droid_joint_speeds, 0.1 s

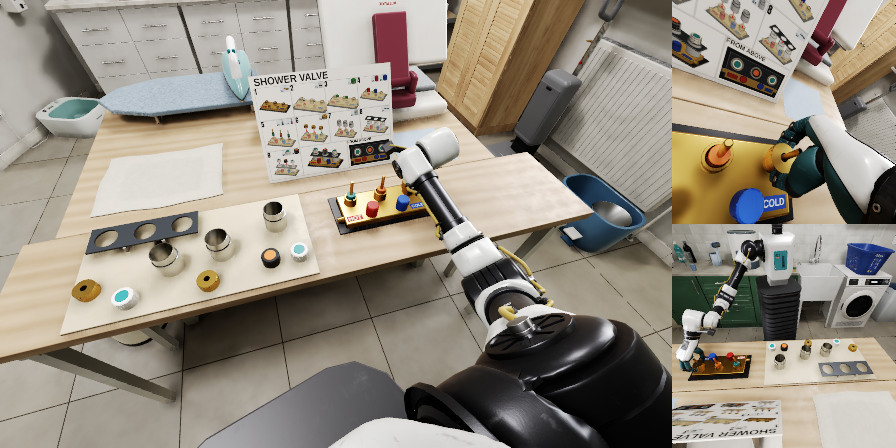R joints 20 39 85 17 -73 36, 510 -537 63, 0 1 -100, 79 -62 0, 38, tips 15 21 124, 25 73 125, 5 74 125, -10 40 59, -21 40 53. Torso joints 335. Base. Camera 80 -44 630, 54 -32 -78, -48 -88 2

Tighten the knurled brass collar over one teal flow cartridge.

[0.63, -0.57, -0.77, -1.31, -0.76, 1.49, 0.76, 0.000, -0.022, 0.006, 0.000, 0.011, 0.001, 0.000, 0.010, 0.005, 0.000, 0.000, 0.000, 0.000, 0.000, 0.000, 0.000, 0.000, 0.000, 0.00]
